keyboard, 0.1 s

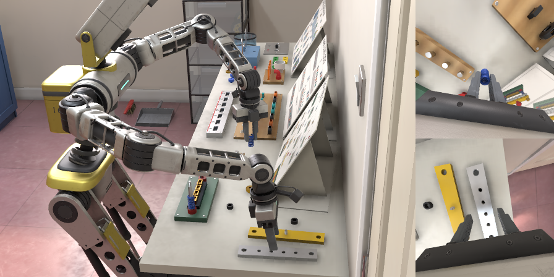R 123 933 1267, 17 99 -2, -16 0 -99, 56. L 99 915 1823, 0 100 0, 96 0 28, 19. Base. Camera 986, -2 45 89, 100 5 0

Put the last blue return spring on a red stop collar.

L> a14 r13 s16 e5 x19
